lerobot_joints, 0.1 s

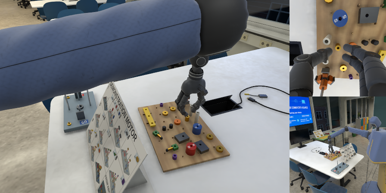R joints 107 47 -127 77 -69 18 -20, 858 -517 78, -3 3 -100, -76 64 4, 27, tips 0 -26 177, 15 24 178, -15 24 178. Torso joints 620. Base. Camera 123 -710 650, 71 43 -56, 51 -86 -1
{"j1.pos": 106.5, "j2.pos": 46.8, "j3.pos": -126.9, "j4.pos": 77.2, "j5.pos": -68.9, "j6.pos": 18.0, "j7.pos": -20.2, "grip.pos": 18, "thumb_x.pos": 0.0, "thumb_y.pos": -25.9, "thumb_z.pos": 176.7, "index_x.pos": 15.2, "index_y.pos": 23.9, "index_z.pos": 177.7, "middle_x.pos": -15.2, "middle_y.pos": 23.9, "middle_z.pos": 177.7, "t1.pos": 619.8, "forward.pos": 0.0, "left.pos": 0.0, "turn_left.pos": 0.0}

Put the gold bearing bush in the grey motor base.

{"j1.pos": 104.7, "j2.pos": 46.8, "j3.pos": -126.9, "j4.pos": 77.1, "j5.pos": -66.9, "j6.pos": 17.0, "j7.pos": -19.8, "grip.pos": 13, "thumb_x.pos": 0.0, "thumb_y.pos": -21.4, "thumb_z.pos": 176.7, "index_x.pos": 15.2, "index_y.pos": 20.4, "index_z.pos": 177.7, "middle_x.pos": -15.2, "middle_y.pos": 20.4, "middle_z.pos": 177.7, "t1.pos": 620.8, "forward.pos": 0.0, "left.pos": -0.1, "turn_left.pos": 0.0}
